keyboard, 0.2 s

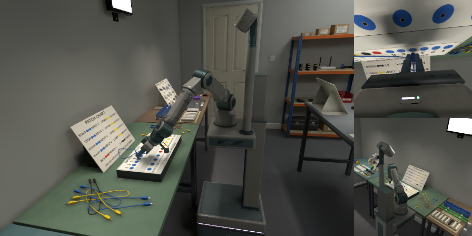R -235 562 1047, -69 70 16, -23 0 -97, 11. Base. Camera 639, -1 32 95, 100 5 0

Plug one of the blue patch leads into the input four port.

> s4 q2 x4 B 0 0 -0.1
